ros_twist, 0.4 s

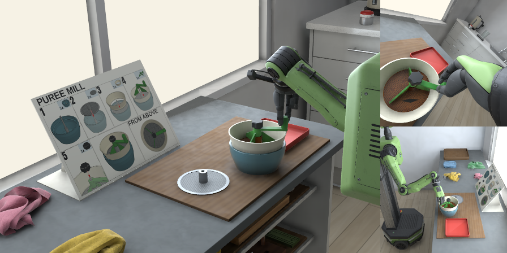R 525 -456 155, 0 0 -100, 34 -94 0, 7, tips 19 34 124, 23 53 125, 5 59 125, -10 42 56. Base. Camera -189 808 764, 59 -71 -40, -78 -62 -5

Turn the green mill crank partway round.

twist: {linear: {x: -0.001, y: 0.001, z: 0.014}, angular: {x: 0.00, y: 0.00, z: 0.00}}
gripper: {position: 0.015}
thumb: {thumb_x: 0.013, thumb_y: -0.024, thumb_z: 0.005}
index: {index_x: 0.000, index_y: 0.017, index_z: 0.002}
middle: {middle_x: 0.000, middle_y: 0.021, middle_z: 0.006}
ring: {ring_x: 0.000, ring_y: 0.000, ring_z: 0.003}
cmd_vel: {linear: {x: 0.000, y: 0.000}, angular: {z: 0.000}}
